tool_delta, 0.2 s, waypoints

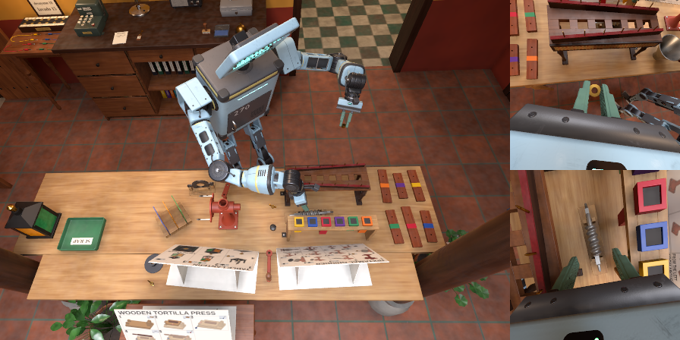R 167 1274 584, 35 94 -5, 7 -8 -99, 62. L 379 1162 946, -18 82 -54, -95 0 31, 19. Base. Camera 1454, -4 86 51, 100 5 0

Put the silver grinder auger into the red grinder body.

R489497531500499501500 L500500500500500500481 B500500500
